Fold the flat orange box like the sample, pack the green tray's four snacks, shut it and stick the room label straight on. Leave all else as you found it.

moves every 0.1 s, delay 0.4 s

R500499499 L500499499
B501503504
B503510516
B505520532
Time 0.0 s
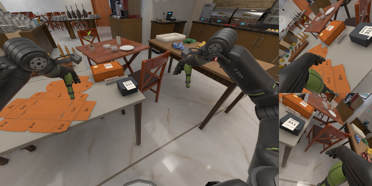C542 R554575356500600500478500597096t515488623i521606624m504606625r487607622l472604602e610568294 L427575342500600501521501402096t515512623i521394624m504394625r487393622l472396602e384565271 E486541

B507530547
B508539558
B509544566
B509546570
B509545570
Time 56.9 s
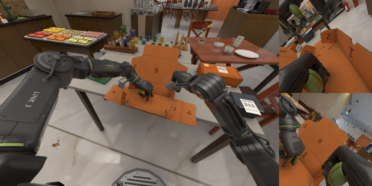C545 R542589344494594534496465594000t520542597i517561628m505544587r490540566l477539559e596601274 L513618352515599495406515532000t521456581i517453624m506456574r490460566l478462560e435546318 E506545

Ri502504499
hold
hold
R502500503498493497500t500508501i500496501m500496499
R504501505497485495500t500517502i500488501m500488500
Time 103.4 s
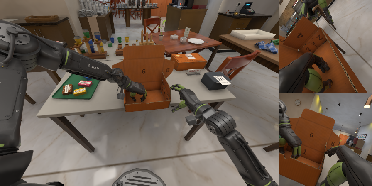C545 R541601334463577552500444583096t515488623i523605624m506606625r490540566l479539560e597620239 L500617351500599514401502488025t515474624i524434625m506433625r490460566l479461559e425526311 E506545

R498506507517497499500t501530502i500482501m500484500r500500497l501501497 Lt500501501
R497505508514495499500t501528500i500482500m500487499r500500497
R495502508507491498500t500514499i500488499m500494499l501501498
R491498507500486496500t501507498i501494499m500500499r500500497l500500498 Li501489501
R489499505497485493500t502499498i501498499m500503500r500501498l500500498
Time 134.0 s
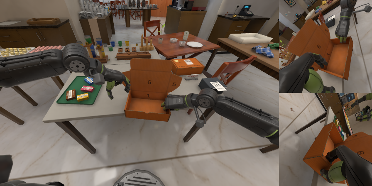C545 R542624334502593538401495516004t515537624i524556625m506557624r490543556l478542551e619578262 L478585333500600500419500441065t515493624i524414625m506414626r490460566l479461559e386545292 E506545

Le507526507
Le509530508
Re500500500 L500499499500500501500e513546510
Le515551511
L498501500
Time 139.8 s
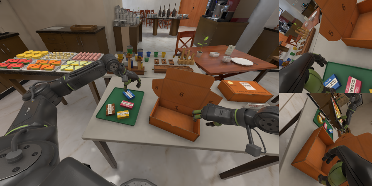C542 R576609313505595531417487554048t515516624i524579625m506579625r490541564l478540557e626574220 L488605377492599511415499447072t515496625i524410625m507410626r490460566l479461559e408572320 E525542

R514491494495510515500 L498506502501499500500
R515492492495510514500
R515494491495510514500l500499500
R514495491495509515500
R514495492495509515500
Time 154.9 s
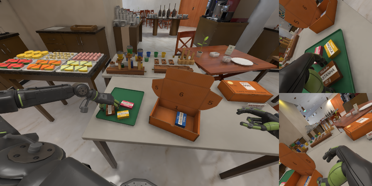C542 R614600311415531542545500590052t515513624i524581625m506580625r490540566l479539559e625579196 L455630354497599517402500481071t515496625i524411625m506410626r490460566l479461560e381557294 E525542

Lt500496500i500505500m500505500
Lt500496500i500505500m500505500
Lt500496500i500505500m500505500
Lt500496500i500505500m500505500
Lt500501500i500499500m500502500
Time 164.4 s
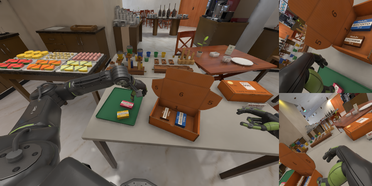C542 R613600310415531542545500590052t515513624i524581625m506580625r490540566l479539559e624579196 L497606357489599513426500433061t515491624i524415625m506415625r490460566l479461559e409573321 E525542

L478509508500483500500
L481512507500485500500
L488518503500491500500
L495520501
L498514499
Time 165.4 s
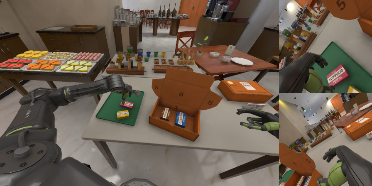C542 R613600311415531542545500590052t515513624i524581625m506580625r490540566l479539559e625579196 L481617363484599507463500407061t515491624i524415625m506415625r490460566l479461559e404575317 E525542

hold
L500499499
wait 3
L500509499t500501500
L500518499
L500523500500499500500
L500522500e503505500
L500518500
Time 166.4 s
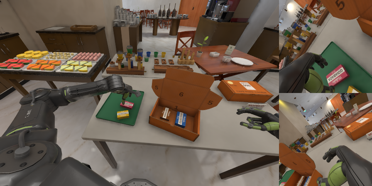C542 R613600311415531542545500590052t515513624i524581625m506580625r490540566l479539559e625579196 L481619363484599507463500407061t515491624i524415625m506415625r490460566l479461559e404576317 E525542

L499513500
L499508499
hold
hold
Lt500495500i500505500m500505500
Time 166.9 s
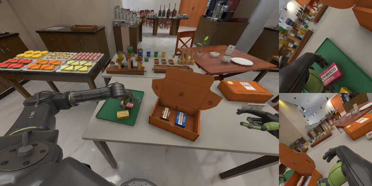C542 R613600311415531542545500590052t515513624i524581625m506580625r490540566l479539559e625579196 L482629364484599506463500407062t515491624i524415625m506415625r490460566l479461559e405579316 E525542

hold
Li500505500m500505500
Lt500496500i500505500m500505500
Lt500496500i500505500m500505500
Lt500496500i500505500m500505500
Lt500496500i500505500m500505500
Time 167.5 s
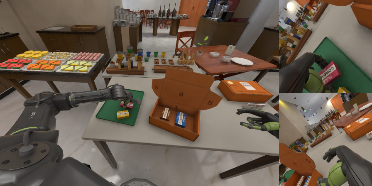C542 R613600311415531542545500590052t515513624i524581625m506580625r490540566l479539559e625579196 L482630364484599506464500407053t515488624i524419625m506419626r490460566l479461559e405579316 E525542

Lt500496500i500505500m500506500
Lt500499500i500501500m500501500
Lt501494499i499502500m500502499r500500499
Lt501488498i499503499m500504498r500500497l500500497
Lt501486498i499505499m500506498
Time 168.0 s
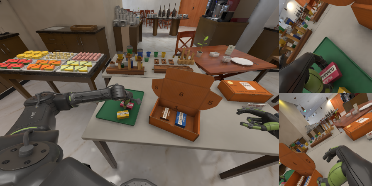C542 R613600311415531542545500590052t515513624i524581625m506580625r490540566l479539559e625579196 L482630364484599506464500407043t515483625i524426625m506426626r490460566l479461559e405579316 E525542

Li500506499r500500497
Lt500487498i500508499m499507498r500500497l501499498
Ll501499498
Lr500500497l501499498
Li499507499m500507498r500499497l500500498
L499497499
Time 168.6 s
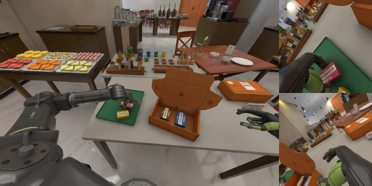C542 R613600311415531542545500590052t515513624i524581625m506580625r490540566l479539559e625579196 L482630364484599506464500407040t515481624i524426625m507426625r490460562l479460556e405579316 E525542

L500488499r500499498l500500498
L500478500
L500471500
L499468499500501500500r499499499l500499499
L500467499500506500500
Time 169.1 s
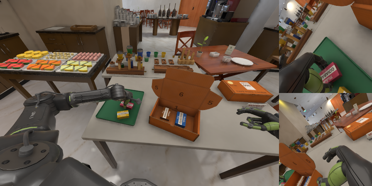C542 R613600311415531542545500590052t515513624i524581625m506580625r490540566l479539559e625579196 L482628363484599506464500407040t515481624i524427626m506427625r490459558l479460553e405579316 E525542

L502468498500511500500
L507471496500515500500r500499499
L513474494500518500500
L520481492500519500500
L525488490500519500500
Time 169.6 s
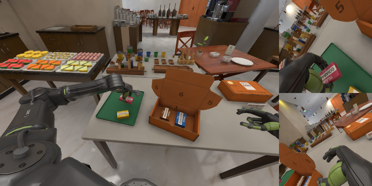C542 R613600310415531542545500590052t515513624i524581625m506580625r490540566l479539559e625579196 L482613363485598508456500410040t515481624i524427626m506427625r490458557l478458552e404573317 E525542

L528494489500519500500
L528498488499519500500e513501509
L528499488499518499500e512502508
L528499488500518499500e513503508
L528500488500519500500
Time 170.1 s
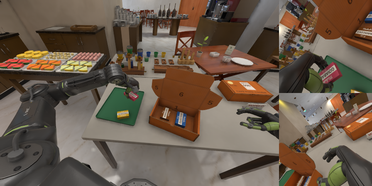C542 R613600311415531542545500590052t515513624i524581625m506580625r490540566l479539559e625579196 L493604359487598513428500431040t515481624i524427626m506427625r490458556l478458551e407572320 E525542

L528500488500519500500
L528499488500519499500
L527499488500519499500
L527500488500518499500
L528500488500518499500
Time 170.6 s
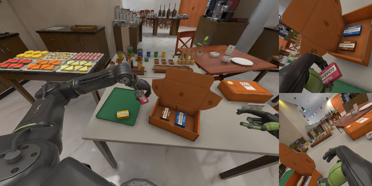C542 R613600310415531542545500590052t515513624i524581625m506580625r490540566l479539559e624579196 L509604352492598516409499460040t515481624i524427626m506427625r490458556l478458551e416574325 E525542

L527499489500519500500
L527498489500519500500
L527498488500518499500
L528499488500518499500
L527499489500519499500
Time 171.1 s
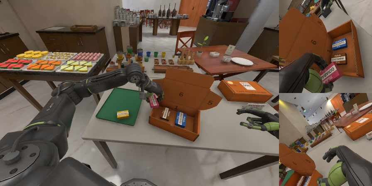C542 R613600310415531542545500590052t515513624i524581625m506580625r490540566l479539559e624579195 L524605346499598517400500494040t515481624i524427626m506427625r490458556l478458551e428576329 E525542

L527499489500519499500
L527499488500517500500
L527498488500514500500
L528498488500509499500e529496502
L528499489
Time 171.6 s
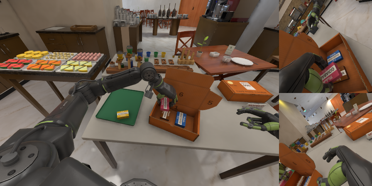C542 R613600310415531542545500590052t515513624i524581625m506580625r490540566l479539559e624579195 L540605340505598516404500529040t515481624i524427626m506427625r490458556l478458551e442577331 E525542

L527500489
L526503490
L522510494
L516515498
L507512500
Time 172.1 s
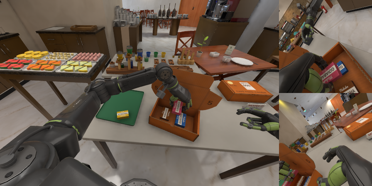C542 R613600310415531542545500590052t515513624i524581625m506580625r490540566l479539559e624579195 L555605333507599515409500542040t515481624i524427626m506427625r490458556l478458551e458576332 E525542

hold
hold
hold
L499498499
hold
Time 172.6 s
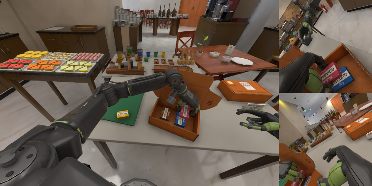C542 R613600310415531542544500590052t515513624i524581625m506580625r490540566l479539559e624579195 L562611332507599515409500542040t515481624i524427626m506427625r490458556l478458551e464579330 E525542

L499504500
L499515500
L499523501
L499525501
L499522501
L499516500
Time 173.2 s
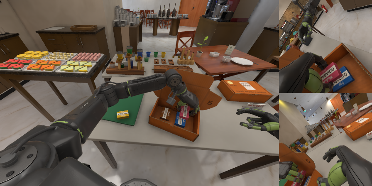C542 R613600310415531542545500590052t515513624i524581625m506580625r490540566l479539559e624579195 L563613332508598516409501542040t515481624i524427626m506427625r490458556l478458551e464580330 E525542

L499508499
L499503499
hold
hold
hold
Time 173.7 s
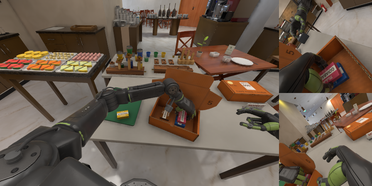C542 R613600310415531542545500590052t515513624i524581625m506580625r490540566l479539559e624579195 L563624332508598516409501542040t515481624i524427626m506427625r490458556l478458551e464586328 E525542

hold
L498498499
hold
L498498500
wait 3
Lt500493499i500504499m500503499
Lt500499500i500501500m500501500
Lt500502500i500498500m500498500
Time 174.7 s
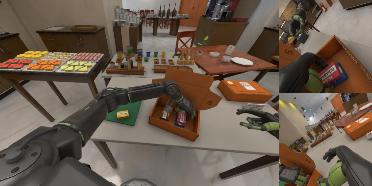C542 R613600310415531542545500590052t515513624i524581625m506580625r490540566l479539559e624579195 L563624332508598516409501542040t515481624i524427626m506427625r490458556l478458551e463586328 E525542

Lt500504500i500495500m500496500
Lt500507500i500491500m500492500r500501502l500501501
Lr500503503l500502504
L499499499500500501500t500503500i500496500r500501506l500501503
Lt501500500m500499500r500501504l501501506
L499489500r500500503
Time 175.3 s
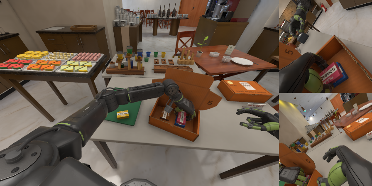C542 R613600310415531542545500590052t515513624i524581625m506580625r490540566l479539559e624579195 L563624332508598516409501542049t515486624i524422626m506422625r490458557l478459552e463586328 E525542

L498470500r500500502l501501504
L494456501t500503500i500497500m500496500r500500502e498478508
L487454503r500500502e492476509
L474464508500502500500m500497500r500500502
L459480513500507500500r500500502
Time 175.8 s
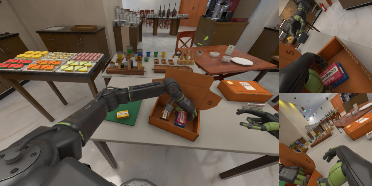C542 R613600310415531542545500590052t515513624i524581625m506580625r490540566l479539559e624579195 L563619332507599515409500542056t515489624i524418626m506418625r490460563l479461558e464583329 E525542

L449493516500513500500
L447499516500517500500
L447500516500518500500
L447500516499519500500
L447500516499519500500
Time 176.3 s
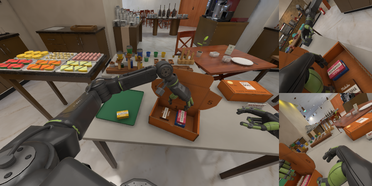C542 R613599310415531542545500590052t515513624i524581625m506580625r490540566l479539559e624578195 L547603338509598515414500551062t515492624i524415626m507415625r490460566l479461559e452576332 E525542

L447500516500519500500e475496496
L446500513500519500500e476494496
L446502508500519501500e475495494
L446504501500519501500
L446506493500519501500
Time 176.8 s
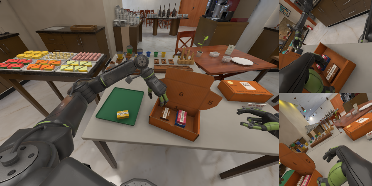C542 R613600310415531542545500590052t515513624i524581625m506580625r490540566l479539559e624579195 L520603347514598511436500577062t515492624i524415626m507415625r490460566l479461559e435576331 E525542

L447508487500519501500
L448509485499519501500
L454517486499516500500
L465529488500511500500
L478528492500505501500
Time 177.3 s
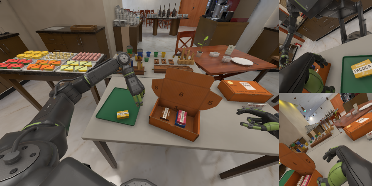C542 R613600310415531542545500590052t515513624i524581625m506580625r490540566l479539559e624579195 L491606347517598507466499594062t515492624i524415626m507415625r490460566l479461559e420575326 E525542

L490514496
L498503499
hold
hold
hold
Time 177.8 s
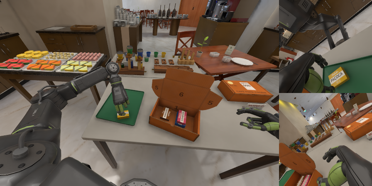C542 R614600311415531542545500590052t515513624i524581625m506580625r490540566l479539559e625579196 L476617343517598503483500598062t515492624i524415626m507415625r490460566l479461559e410577320 E525542

L499499499500501500500
L500500499
L500500500500500500500
hold
hold
L500499499
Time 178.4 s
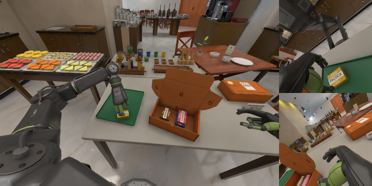C542 R613600310415531542545500590052t515513624i524581625m506580625r490540566l479539559e625579196 L476617343517598503483500599062t515492624i524415626m507415625r490460566l479461559e410577320 E525542

L500501499
L499509499t500495500i500502500m500502500r500500499
L498517500t500498500r500499500
L498522500t500495500m500503500
L499522499t500501500i500500499m500501500r500500501e500503499
L499519499t500501500i500501500e500503499
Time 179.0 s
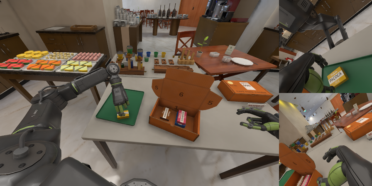C542 R613600310415531542545500590052t515513624i524581625m506580625r490540566l479539559e624579196 L476619343517599503483500599061t515491624i524415626m507415625r490460566l479461559e410578320 E525542

L499513500t500501500
L500507499
hold
hold
Lt500495500i500505500m500505500
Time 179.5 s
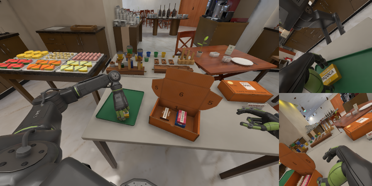C542 R613600310415531542545500590052t515513624i524581625m506580625r490540566l479539559e625579196 L475630343517599503483500599057t515489625i524417625m506417625r490460566l479461559e410580319 E525542

hold
Li500505500m500505500
Lt500496500i500505500m500505500
Lt500496500i500506500m500505500
Lt500496500i500506500m500505500
Lt500501500i500501500m500505500
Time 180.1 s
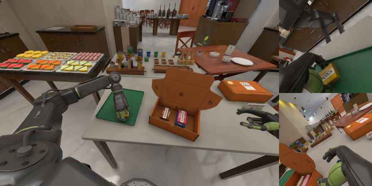C542 R613600310415531542545500590052t515513624i524581625m506580625r490540566l479539559e625579196 L476630343517599503483500599049t515485625i524422626m506421625r490460566l479461559e410581319 E525542

Lt500496499i500502499m500501499r500500499
Lt501490499i499504499m500503499r500500497l500500498
Lt501484497i499506498m500504498
Lt501486498i499506499r500500497l501500497
Lt501486498i499508499m500507498r500500497
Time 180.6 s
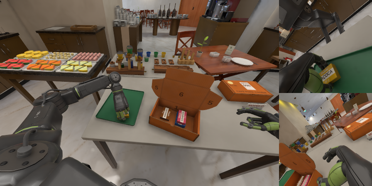C542 R613600310415531542545500590052t515513624i524581625m506580625r490540566l479539559e625579196 L476630343517599503483500599043t515485625i524427626m506427626r490460566l479461559e410581319 E525542

Lr500500497l501499497
Lr500500497
hold
L499497499r500500497l500500498
L499489499
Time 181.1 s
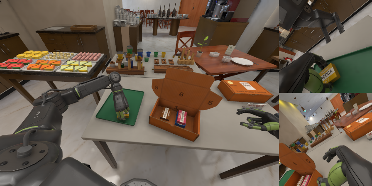C542 R613600310415531542545500590052t515513624i524581625m506580625r490540566l479539559e625579196 L476630343517599503483500599040t515482624i524427625m507426625r490460562l479461556e410581319 E525542

L499478500
L500467500500498500500r500499498l500499498
L501461499500496500500
L504459500500491500500
L509461501500485500500r499499499l500499499
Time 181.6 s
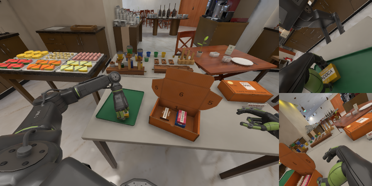C542 R613600310415531542545500590052t515513624i524581625m506580625r490540566l479539559e625579195 L475627343517599503483500599040t515482624i524427626m507427625r491460558l479460553e410579319 E525542

L520470504500482500500
L530480507500482500500
L537490508500482500500i500507499m499506499r500498500e518500511
L539497508500482499500e517500510
L540500508500482499500
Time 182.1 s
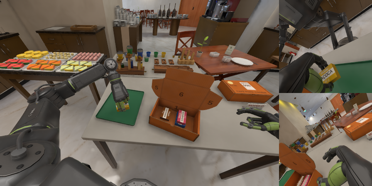C542 R613600310415531542545500590052t515513624i524581625m506580625r490540566l479539559e625579196 L479607344516599506467500594040t515482624i524427626m507427625r490459556l478459551e410574321 E525542

L539500507500482500500
L540500505501482500500
L540501503501482500500
L540500499501482499500
L540499495501482499500
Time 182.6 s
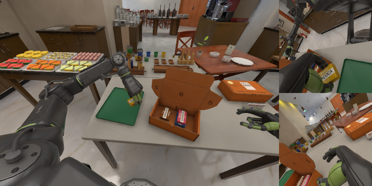C542 R613599310415531542544500590052t515513624i524581625m506580625r490540566l479539559e624579195 L499604348513599510437500578040t515482624i524427626m506427626r490457556l478458551e420574326 E525542

L539499490501482500500
L539500488500483500500
L538500487500489499500e525499506
L537502487
L532509492
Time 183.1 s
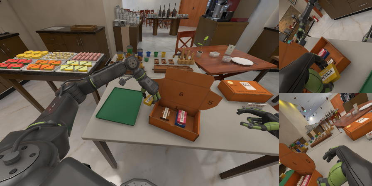C542 R613599310415531542545500590052t515513624i524581625m506580625r490540566l479539559e624578195 L521604347509599515415500553040t515482624i524427626m506427626r490457556l478458551e431576330 E525542

L525517496
L513513498
hold
hold
hold
